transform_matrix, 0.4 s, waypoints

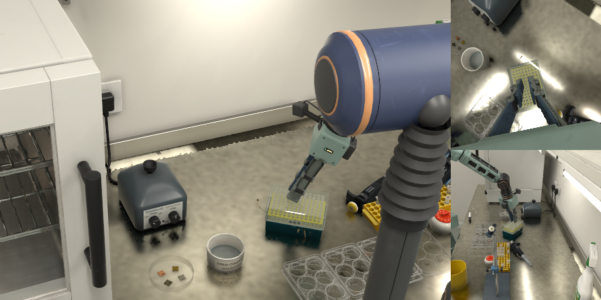R 403 363 94, -5 34 -94, 99 14 0, 16. Camera -804 128 1068, 77 25 -59, 35 -94 5
matrix: -0.136 0.990 -0.046 0.403 0.930 0.143 0.338 0.363 0.341 0.003 -0.940 0.094; gripper: 0.016

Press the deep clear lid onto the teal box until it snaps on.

matrix: -0.135 0.990 -0.047 0.403 0.931 0.143 0.337 0.363 0.340 0.002 -0.940 0.085
